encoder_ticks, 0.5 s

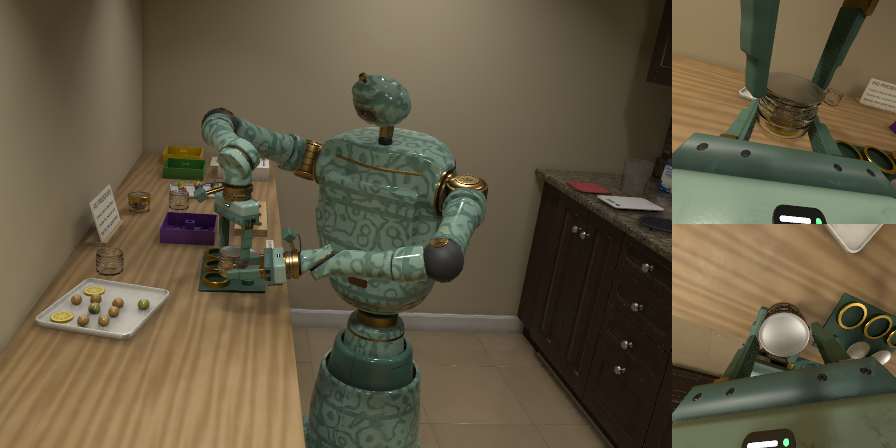R joints 123 24 -108 84 144 -103 103, 543 -125 1045, 0 -1 -100, -27 -96 1, 74. L joints 90 18 -104 104 -10 -43 -64, 544 -126 995, 62 -78 -12, -78 -62 1, 63. Torso joints 279. Base. Camera 1626 759 1596, -82 -47 -32, -52 85 10
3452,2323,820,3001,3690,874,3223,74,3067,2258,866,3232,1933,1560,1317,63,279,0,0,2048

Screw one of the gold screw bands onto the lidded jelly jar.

3468,2381,844,3060,3704,834,3141,82,3067,2257,866,3232,1932,1561,1317,53,279,0,0,2048
